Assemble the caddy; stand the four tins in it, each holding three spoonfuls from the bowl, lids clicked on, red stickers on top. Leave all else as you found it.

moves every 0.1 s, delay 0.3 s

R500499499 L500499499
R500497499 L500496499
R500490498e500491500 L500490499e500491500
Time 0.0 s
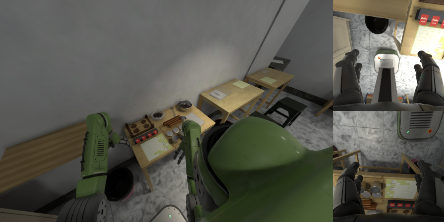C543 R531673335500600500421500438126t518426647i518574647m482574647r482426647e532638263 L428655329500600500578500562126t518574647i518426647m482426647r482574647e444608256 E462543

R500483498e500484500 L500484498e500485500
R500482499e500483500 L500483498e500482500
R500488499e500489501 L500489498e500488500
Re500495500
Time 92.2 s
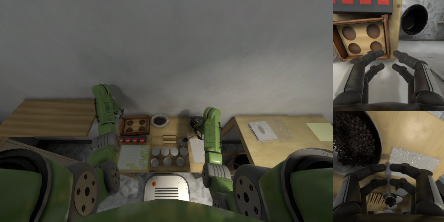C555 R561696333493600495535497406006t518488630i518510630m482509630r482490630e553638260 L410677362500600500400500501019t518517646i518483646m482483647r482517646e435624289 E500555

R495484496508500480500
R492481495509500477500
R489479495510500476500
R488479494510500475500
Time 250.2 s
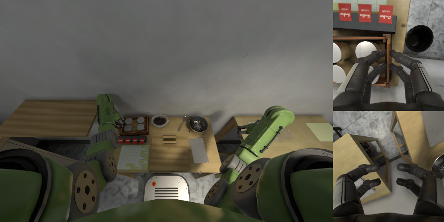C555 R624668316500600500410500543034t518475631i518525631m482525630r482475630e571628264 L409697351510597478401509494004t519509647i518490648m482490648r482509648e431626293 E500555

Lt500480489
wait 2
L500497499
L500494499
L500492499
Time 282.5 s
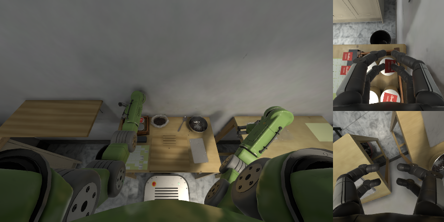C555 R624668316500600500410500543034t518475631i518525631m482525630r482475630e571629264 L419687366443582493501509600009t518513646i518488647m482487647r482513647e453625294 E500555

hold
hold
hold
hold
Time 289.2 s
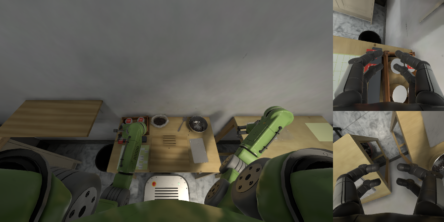C555 R624668316500600500410500543034t518475631i518525631m482525630r482475630e571629265 L423684328437571531499460592027t518522646i518479647m482479647r482521647e449639233 E500555

L500532495
L500522499
L500510499500500500500
hold
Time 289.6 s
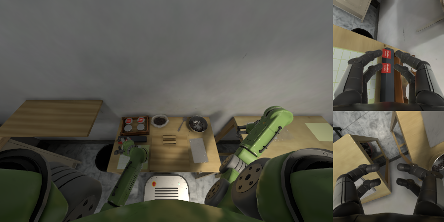C555 R624668317500600500410500543034t518475631i518525631m482525630r482475630e572629265 L425692313433559546500439579028t518522646i518478647m482478647r482522647e441637215 E500555

hold
hold
hold
hold
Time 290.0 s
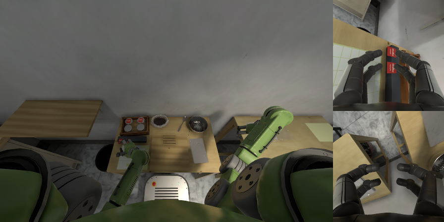C555 R624668316500600500410500543034t518475631i518525631m482525630r482475630e571629265 L425698312433559546500439579028t518522646i518478647m482478647r482522647e440638215 E500555

hold
hold
L500500499
L500503500
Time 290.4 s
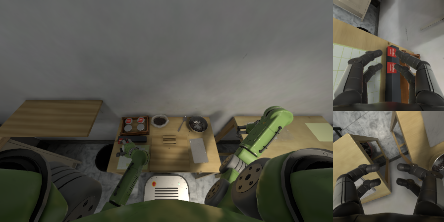C555 R624668316500600500410500543034t518475631i518525631m482525630r482475630e571629265 L425698312433559546500439579028t518522646i518478647m482478647r482522647e440638215 E500555

L499509504
L499513508
L499513510
L499510510
L499506510
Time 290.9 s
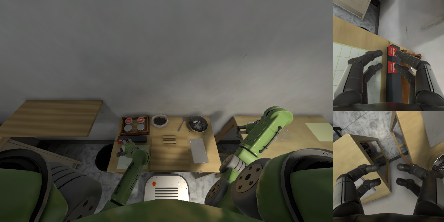C555 R624668316500600500410500543034t518475631i518525631m482525630r482475630e571629265 L425700314433559546500439579028t518522646i518478647m482478647r482522647e441639216 E500555

L500502507
L500500503
hold
L499500500
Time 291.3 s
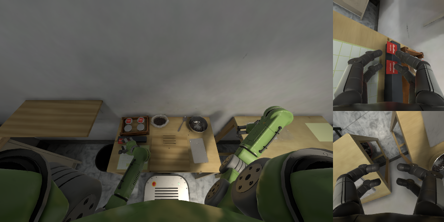C555 R624668316500600500410500543034t518475631i518525631m482525630r482475630e571629265 L425704318433559546500439579028t518522646i518478647m482478647r482522647e444641220 E500555

Lt500496500i500505500m500505500r500495500
Lt500491500
Lt500496500i500505500m500505500r500495500
Lt500496500i500505500m500505500r500495500
Lt500499500i500502500m500502500r500498500
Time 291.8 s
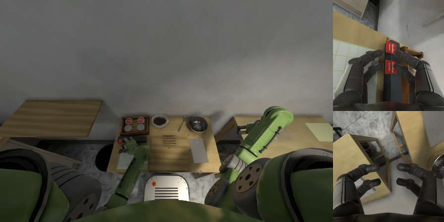C555 R624668316500600500410500543034t518475631i518525631m482525630r482475630e571629265 L425704319433559546500439579020t518518646i518482647m482481647r482519647e444641221 E500555

Lt500496499i500506498m500506498r500494498
Lt500495498i500507497m500507497r500492497
Lr500492497
hold
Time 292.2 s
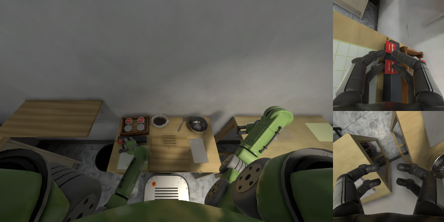C555 R624668316500600500410500543034t518475631i518525631m482525630r482475630e571629265 L425704319433559546500439579013t518515646i518485647m482485647r482517647e444641221 E500555

hold
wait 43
L499499499
L499495498
L500490497
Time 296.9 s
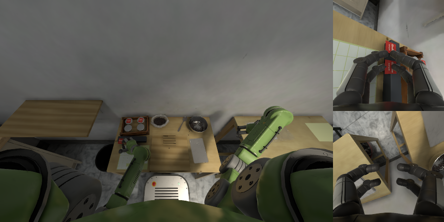C555 R624668316500600500410500543034t518475631i518525631m482525630r482475630e571629265 L425704319433559546500438579002t518510644i518492644m482489645r482515646e444641221 E500555

L500484498
L500478500t500498500i500502500m500503500r500497499
L501469503499500500500
L504464509495500500500t500498500i500502500r500498500
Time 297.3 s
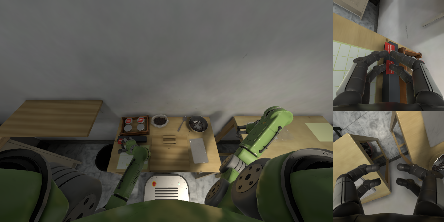C555 R624668316500600500410500543034t518475631i518525631m482525630r482475630e571629265 L425701318433559546500439579002t518510644i518492644m482491644r482510644e444641220 E500555

L513472523486500501500t500504502i500494503m500494503r500505503
L523485538477500501500m500493503r500506503
L529494547471499500500i500495502m500493503
L530498550470499500500m500498501r500501501
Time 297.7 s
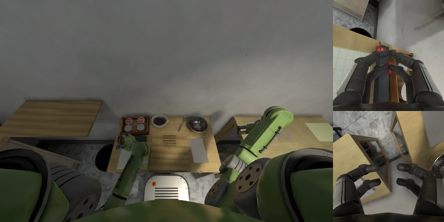C555 R624668316500600500410500543034t518475631i518525631m482525630r482475630e571629265 L426689321434561543501443582000t518508645i518493644m482493645r482508644e444639220 E500555

L530500548471500500500m500501499
L527500542473500499500r500499500
L521499531479500499500
L513499521486500499500
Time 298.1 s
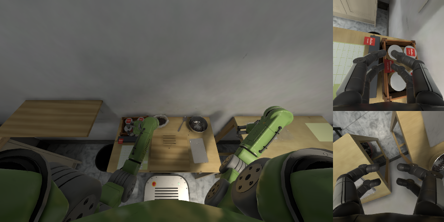C555 R624668316500600500410500543034t518475631i518525631m482525630r482475630e571629264 L438687340432572515501480598009t518512646i518488647m482486648r482513647e454640252 E500555

L506499510493500498500
L501499502
hold
hold
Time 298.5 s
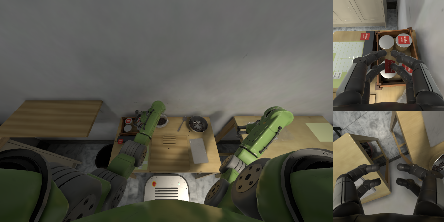C555 R624669316500600500410500543034t518475631i518525631m482525630r482475630e571629264 L446687351432573494500508600009t518513646i518487647m482488646r482513647e464630281 E500555

hold
hold
hold
hold
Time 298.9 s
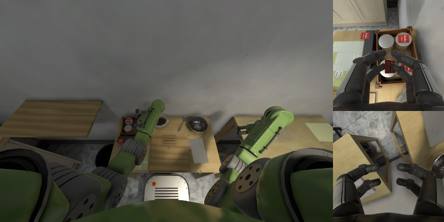C555 R624668316500600500410500543034t518475631i518525631m482525630r482475630e571629264 L446687352433574493500509600009t518513646i518487647m482488646r482513647e464629283 E500555

hold
hold
L500505499
L500510499
L500510499
